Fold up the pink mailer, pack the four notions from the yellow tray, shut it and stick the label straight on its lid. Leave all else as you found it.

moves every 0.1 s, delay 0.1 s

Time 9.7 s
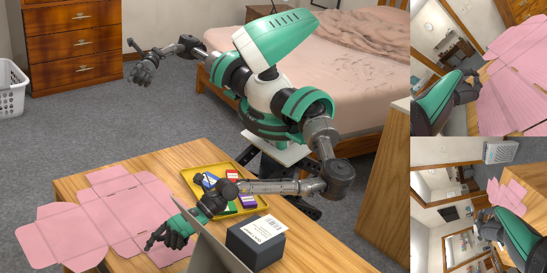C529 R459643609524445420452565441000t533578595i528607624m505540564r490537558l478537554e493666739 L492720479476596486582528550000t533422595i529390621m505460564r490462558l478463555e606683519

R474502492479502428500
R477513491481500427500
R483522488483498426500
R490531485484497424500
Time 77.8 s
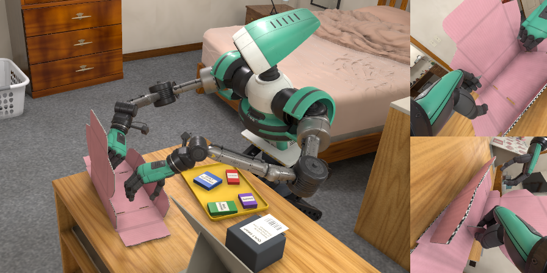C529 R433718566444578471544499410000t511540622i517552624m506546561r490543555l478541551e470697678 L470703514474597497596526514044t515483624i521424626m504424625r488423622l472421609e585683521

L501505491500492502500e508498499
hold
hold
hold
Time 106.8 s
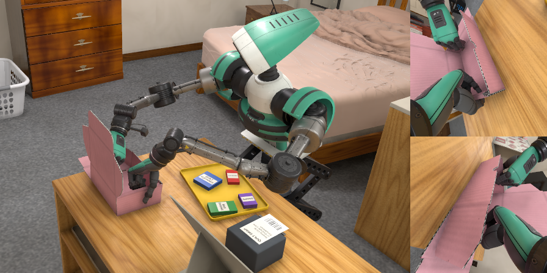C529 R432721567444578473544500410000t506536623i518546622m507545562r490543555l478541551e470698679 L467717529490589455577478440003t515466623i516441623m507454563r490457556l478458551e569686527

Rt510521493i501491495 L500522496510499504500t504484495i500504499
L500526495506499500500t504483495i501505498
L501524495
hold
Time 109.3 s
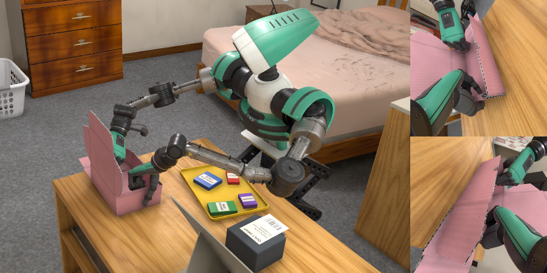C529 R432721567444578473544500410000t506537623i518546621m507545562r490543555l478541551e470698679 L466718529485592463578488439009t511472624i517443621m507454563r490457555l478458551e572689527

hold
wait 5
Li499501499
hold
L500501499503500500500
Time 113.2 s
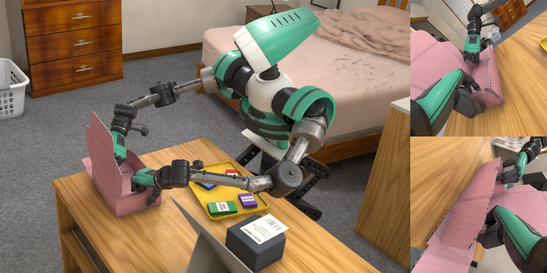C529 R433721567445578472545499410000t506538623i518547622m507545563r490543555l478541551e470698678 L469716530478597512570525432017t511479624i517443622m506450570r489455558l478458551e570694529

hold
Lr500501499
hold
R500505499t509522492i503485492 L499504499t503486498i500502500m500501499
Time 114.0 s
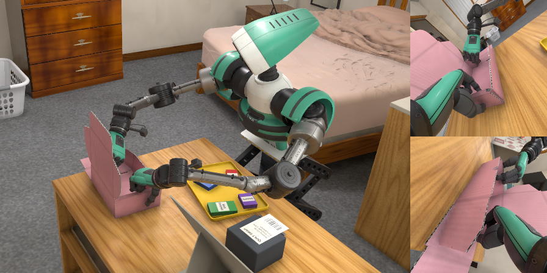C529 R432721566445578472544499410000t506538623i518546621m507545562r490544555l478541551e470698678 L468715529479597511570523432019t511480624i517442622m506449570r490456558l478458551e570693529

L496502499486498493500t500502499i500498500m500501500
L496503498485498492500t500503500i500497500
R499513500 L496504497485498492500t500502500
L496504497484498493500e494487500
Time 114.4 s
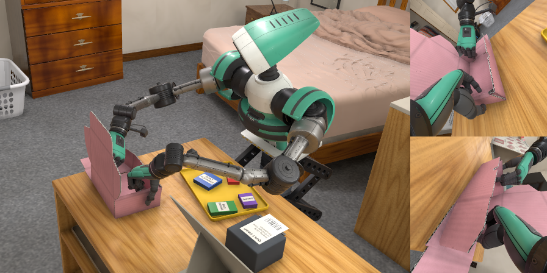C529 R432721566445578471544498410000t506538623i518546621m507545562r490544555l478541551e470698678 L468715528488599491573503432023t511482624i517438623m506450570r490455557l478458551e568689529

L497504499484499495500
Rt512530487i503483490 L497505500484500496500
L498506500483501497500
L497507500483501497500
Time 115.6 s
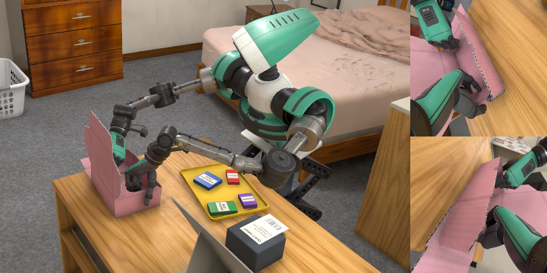C529 R432721566444578471544498410000t506538623i518546621m507545562r490544555l478541551e471698678 L467717527496585447571465439022t513480624i516433625m506454572r490458562l479460556e565683529

Lt502490498i501514496m500501499r501500500l500500501
Lt502480495i504527491m500500497r500500497l501500497
Lt503472491i505531487m500500497
Lt502476492i503519491m500500497r500500497
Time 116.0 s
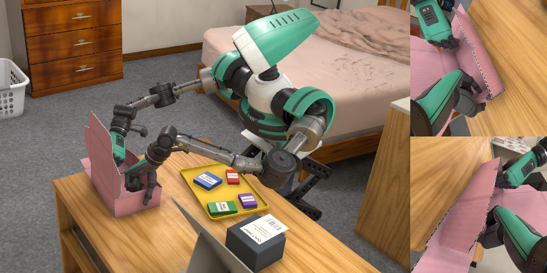C529 R432721566444578471544498410000t507538623i518546621m507545562r490544555l478541551e470698678 L467717526496585447571466439005t514471622i518445622m506457572r490460564l479461558e565683529

Lt502477493i502516493m500500497r500500497l501500497
Lt502479493m500500497
Lm500500497r500500497
Li502516492m500500497r500499497l500500498
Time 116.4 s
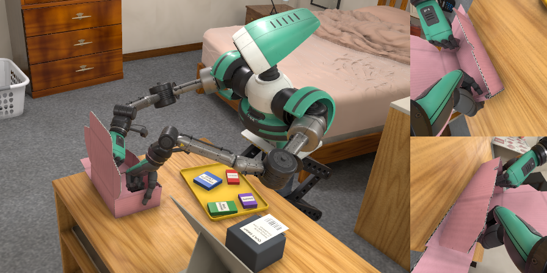C529 R432721566444578471544498410000t507538623i518546621m507545562r490544555l478541551e471698678 L467717526495585448571467438001t513468622i518447622m506457568r490460561l479461555e565684529

Lm500500497
hold
Lm500499498r500499498l500499499
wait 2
L498502501502499501500t501483495i500512494m500499499r499499499l500499499
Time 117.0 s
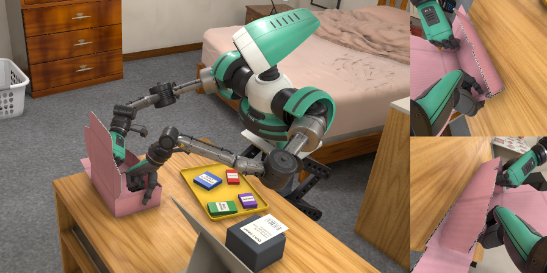C529 R432721566444578471544498410000t507538623i518546621m507545562r490544555l478541551e471698678 L467717526495585448571467438001t514467622i520447622m506456564r490458557l479460552e566684529

L499502499506499504500t500488497i499508497
L500502498509499506500t500492498i498504498l500499499
L500502497509499507500t500495499i498502499r500499499
L500507496511498507500t501494499i500504499
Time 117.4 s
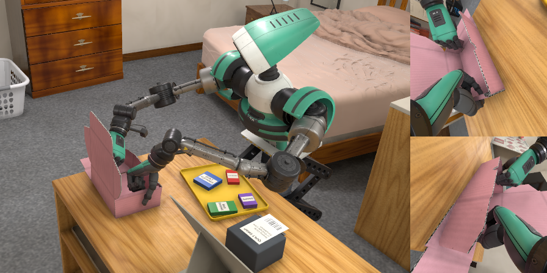C529 R432721566444578471544498410000t507538623i518546621m507545562r490544555l478541551e470698678 L467717526490589455573476436001t513467622i518447622m506455563r490458556l478459551e569686528

L500513496513498506500
L500520495511499504500t501494499i500503500
L501525494507499501500t502492499i499500501
L502524493t505490498i499498501
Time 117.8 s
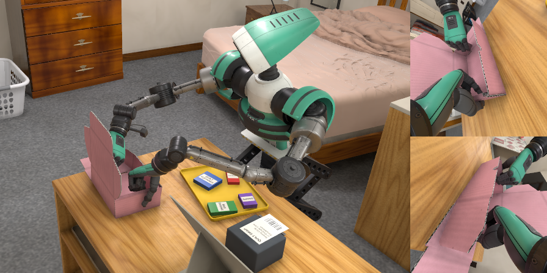C529 R432721566444578471544498410000t507538623i518547621m507545563r490544555l478541551e471698678 L467718527482593469576493435006t511471624i518449622m506454561r490457556l478459551e572689527

hold
hold
hold
L503520493t505490498
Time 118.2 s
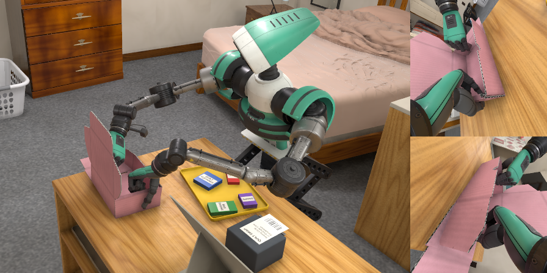C529 R432721566444578471544498410000t507538623i518547621m507546563r490544555l478541551e471698678 L466719527482593469576493435008t511472624i517446623m506454562r490457554l478459550e572690527

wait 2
L502514493500499497500t502495499r500500501
L502509493496500495500t499500500m500500501r500500501
L501503493494500495500t500501500i500499500e497491499
L501498494493500495500t505494499i500497501m500503512r501503512l501502509
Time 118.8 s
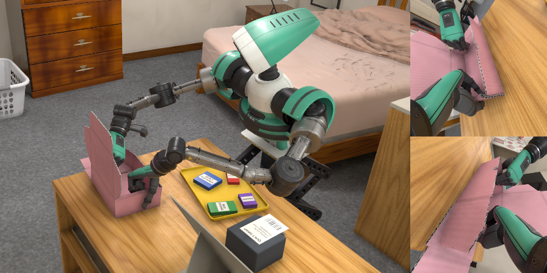C529 R432721566444578471544498410000t507538623i518546621m507545563r490543555l478541551e471698678 L467719527485593465575487435007t511472624i517446623m506454562r490457554l478459550e571689527

L500497494492500494500t506482496i501508497m500503510r500503510l501502507
L499500496492500493500t506472491i504520491m500502504r500501504l501501503
L498504497492500492500t504474489i505525488m500500497r500499498l501499498
L497504498492500492500t503475489i505524488
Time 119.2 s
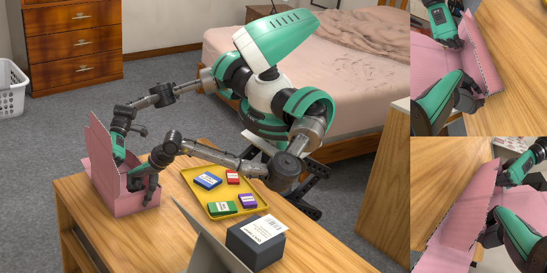C529 R432721566444578471544498410000t507538623i518546621m507545563r490543555l478541551e471698678 L468717525492588454573474437000t515465623i516444623m506456571r490459562l479461557e568685528

L498504497494500494500m500500497r500499497l500499498
Lm500500497l500500498
L499505497m500500497r500499497l500500498
hold
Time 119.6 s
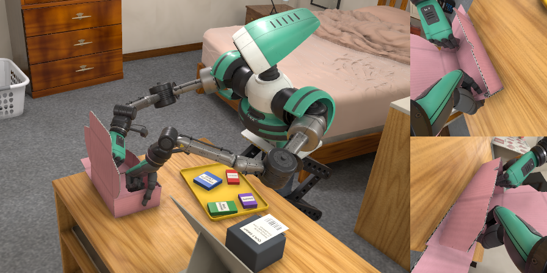C529 R432721566444578471544498410000t507538623i518546621m507545563r490543555l478541551e471698678 L467717525495586449571467438000t515465623i516444624m506456567r490458558l479460554e565683529

Lt502475490m500499497l500499498
hold
hold
hold
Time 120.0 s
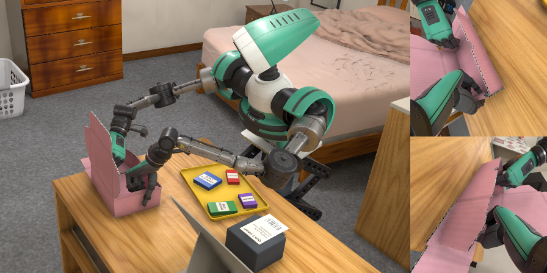C529 R432721566444578471544498410000t507538623i518546621m507545563r490543555l478541551e471698678 L467717525495586449571467437000t515465623i516444624m506455563r490457556l478459552e566683529

hold
L499502496504498501500
L500500495511498504500
L500499495516498506500
L501496495517499508500
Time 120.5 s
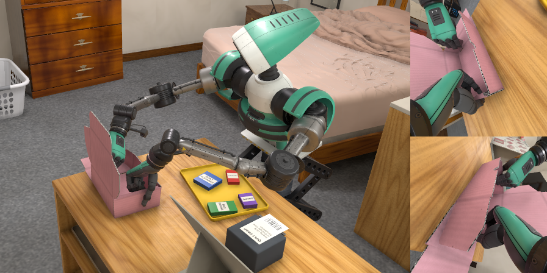C529 R432721566444578471544498410000t507538623i518546621m507545563r490543555l478541551e471698678 L467717525492590456572475435000t514465623i517446623m507454563r490457556l478459551e567685528

L502495494518499509500t504473488i504520490r499499499
L503494493519499510500t506471487i504517491m500502500
L503494493520500510500t507470487i502513493m500502500
L503495492519500510500t509469487i502510495m500502500
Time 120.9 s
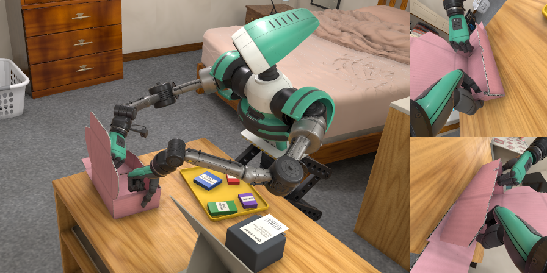C529 R433721565445578471544498410000t507538623i518547621m507546563r490544555l478541551e470698678 L467716526483596478574498432002t509470624i518454621m506451565r490457556l478459551e571689527

L502500493513499507500i501507496m500502500
L502506495507499504500t512466487m500502500
L502507496t513466487m500502500
Lt514466486i501506497
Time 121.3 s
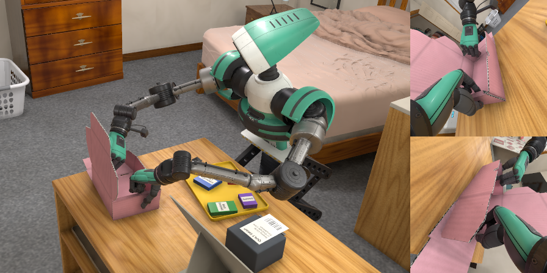C529 R433721565445578471545498411000t507538623i518547622m507546563r490544555l478541551e471698678 L467716525474596493573514433005t507472624i518455620m506449568r490457556l478459551e574692527

Lt514464485i501505497m500503500
Lt515464485
Lt515465485i501505497
Lt515466486i501505498
L501508497t516467487i501504499
L500510497t516469488i500502499
L499513499t516470488i500501499
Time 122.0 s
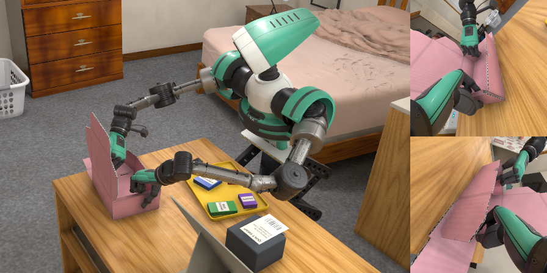C529 R433721565445578471545498411000t507538623i518547622m507546563r490544555l478541551e471698678 L468716525474596493573515433005t508471624i518454621m506448568r490457556l478459551e574693527

L499516500t516470489i499500500
L499518500t517471489i500499501
L499519500t509474491i501507496
L499520500
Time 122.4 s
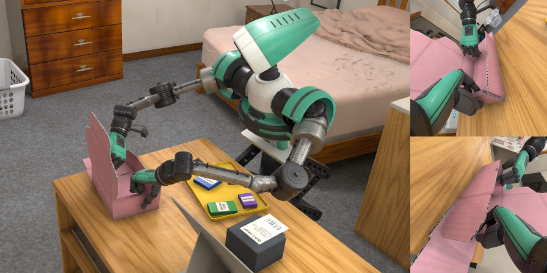C529 R433721565445578471545498411000t507538623i518547622m507546563r490544555l478541551e471698678 L467716525473596492573515433006t508471624i518453621m506448568r490457556l478459551e574693527

L499520500t509474492
L499519500
Li501505498
L498520500
hold
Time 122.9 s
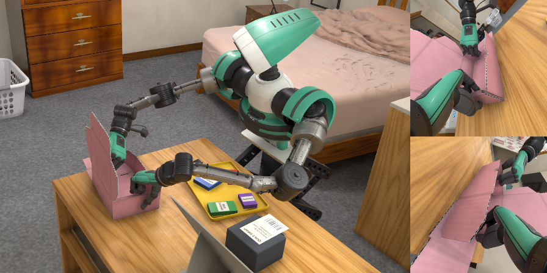C529 R433721565445578471545498411000t507538623i518547622m507546563r490544555l478541551e471698678 L467717525473596493573515434004t506471623i518455620m506448568r490456555l478459551e574693527

hold
R497512501t511526489i503484492 L499521500t511477494i501502499
R497510501t510521492i501489495 Lt510481495i499499500
R496507500t510517495i501493497 L498522500t510484496i499497501
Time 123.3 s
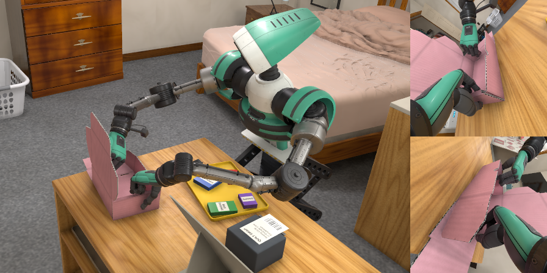C529 R433721565445578471545498411000t506538623i518547622m507546563r490544555l478541551e471698677 L467717525473596493573516434005t506471623i519455620m506448568r490456555l478459551e574693527

R497507499t509514496i499495498 L498522500t510485497i499495502
Rt507512497i497497499 L499522500t510486498i499495502
R497506499t508511497i499499500 L499523500t509487498
Rt508510498i500499500 Lt509487498i499497501
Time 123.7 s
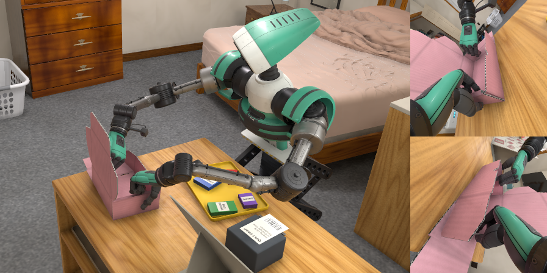C529 R433721566445579472544499410000t507538623i517548622m507545563r490544555l478541551e470698677 L467717526472596493573516433009t506473624i517450622m506449568r490456555l478459551e574694527

Rt508508498i500499500 Lt509488498
Ri500500501 Li500498501
Rt507508498 Lr500501502
R498503498t506508498r500500501 L498503498500500500500m500503500
Rt505508498i500500499
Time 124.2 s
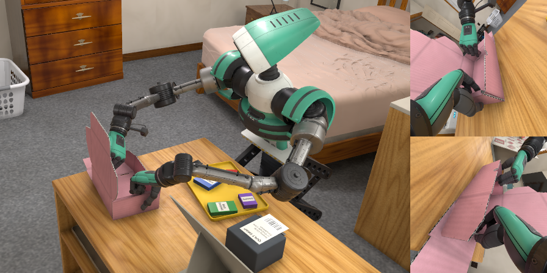C529 R433720566445579472545499410000t509537624i517548623m507545563r490544555l478541551e470698677 L467718526472596493573516433011t507474624i517447623m506449568r490456554l478459551e575694527

L498503498502500500500m500503500
hold
hold
R500505499499500500500t503507498m500499501 L501514499503499500500t508488498
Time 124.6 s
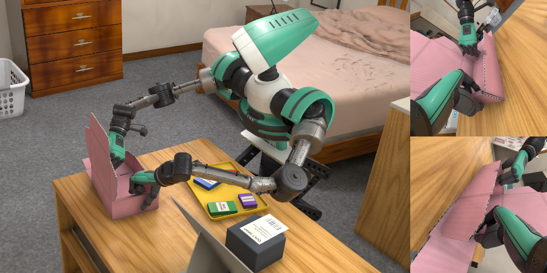C529 R432721565445579472544500410000t509537624i517549623m507545562r490543556l478541551e470698677 L467717525472596491573515433010t508474624i517447623m506450568r490457556l478459551e575694527

R501506499498499500500r500499500 L502523500504499499500
L503524500i500499500
Rl500500501
R500506498
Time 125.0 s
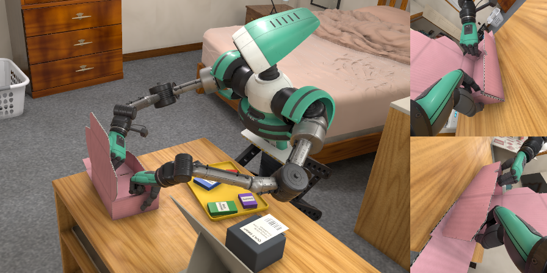C529 R433721566444578470545498411000t508537624i517549623m507545563r490543556l478541551e471698678 L467718525471595492573516434011t507474624i517447623m506450568r490456556l478459551e575694527

Rm500500501r500500501 Ll500500501
hold
hold
Rt504509498i501496499m500499501 L502519499t508489498i499499500m500502500r500501502
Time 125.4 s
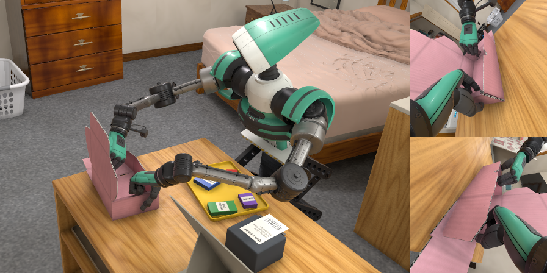C529 R433721566444578470545498411000t508537624i517549623m507545564r490543556l478541552e471699678 L467718525471595491573516434011t507474624i517446623m506450568r490456556l478459552e575694527

Rt504518493i502487494m500499502r500499502l501500501 L501515499t508493499i499494501m500505503r500502504l501502502
Rt506528488i504479488m500499501r500499501 L501512499t507499500i498487502m500506505r500502505l501502505
Rt505529487m500500499l501500500 L500508498t507501500i498486502m500505504r500502507l501501504
Ri500483490r500501499l500500499 L500505498t508500500i499490501m500504503
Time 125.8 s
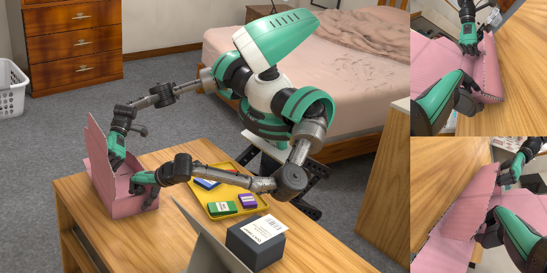C529 R433720565444577470545497411000t509538624i522546622m507545565r490542558l478541552e471699678 L467718526472596492573516434015t509476624i516440624m506452570r490458557l478460554e574694527

Rt507529487i502482489r500501499 L499501496504500500500t507497500i500497500r500501505l501500502
R499506499501500500500t508529487m500500499 L500495491509501503500t506500500i500496500m501504502r500501505
L500488485514502506500t505498500m501504502r501500506l500500502
L501480484517501505500t505499499i500495500m500504502r500500504l500500502
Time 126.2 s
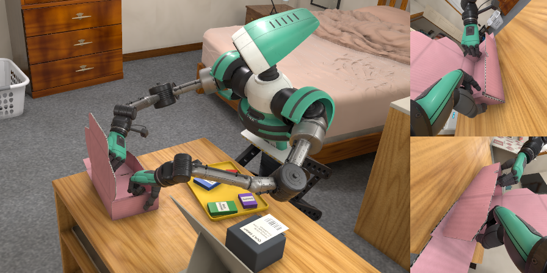C529 R433721565445578470545497411000t507538623i518547622m507545564r490543556l478541552e471699678 L467716525472596497572519434023t514481625i515431625m506454574r490459564l479461558e574694528

Rt506522492i502485492 L502474485516497501500m500504501r500500501
R498505500t502508498i501495498 L500470491514494495500t499501500m500501500
Rt500499500i500501500 L498470495510492490500t497503500i500497500m500499500
R499504500 L492480507503496487500t497509500i500492500m500498499
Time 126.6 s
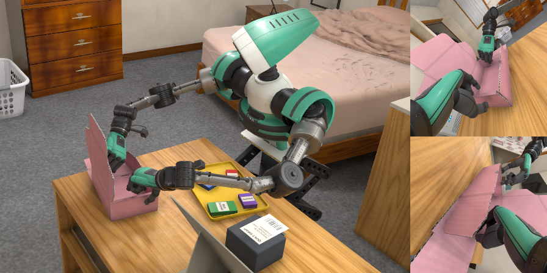C529 R433721565445578470545497411000t507538623i519547622m507545563r490543556l478541551e471699678 L467706520470594516574533442022t519479624i515426625m506458576r490460567l478461559e570690528

R499503500t500499499i500502500 L485493518495502486500i500492500
Rt500499499i499503500m500500501 L479501525491505485500t499506500
R499502500t502494500i499509502m500500502r500499501l500499501 L477505527490505485500
R499501500t506490501i497518503m500499506r500500503l500499504 L480517525491503488500
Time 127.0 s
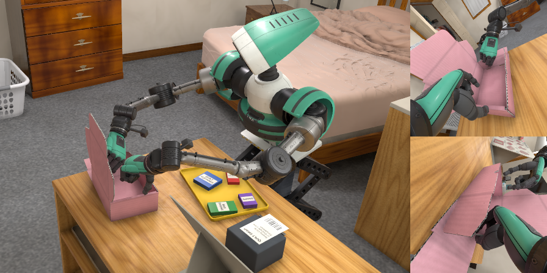C529 R433721565445578470545498411000t506535623i518548621m507545563r490543556l478541552e471698678 L463702526489599513580517442035t516488624i515418625m506457575r490460567l478461559e559681532

R500498500500501499500t507496501i497517504m500500504r500498506l500499503 L485531520493501492500e484500513
R504489499502507497500t505494501i496521503m499501504r500499504 L492545512496500496500e496514505
R508479498503514494500t503491501i498518501m499501503r499500503l501498503 L496549505
R510473498503517492500t502486501i500514500m500500502r500498504 L499539502
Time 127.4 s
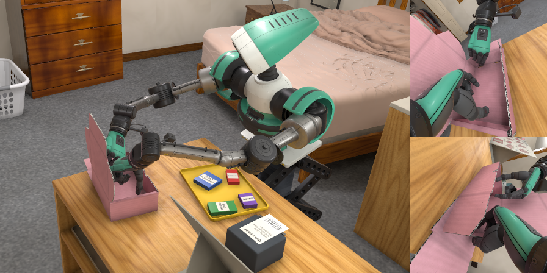C529 R433719565445579473542498409014t513528624i515568625m507545568r490541561l478540555e470698677 L457712534502600503579500439037t515489624i515418625m506457575r490460567l478461559e551679539

R510472498503518492500t501483500i501512500m500500502l501499503 L500523501
R510472499504518492500t501483500i501513500m500498504r500499503 L500514500
R509476499504518491500i500509500l500500501 L501518499
R506485502501518491500m500499502l500501501 L501519499
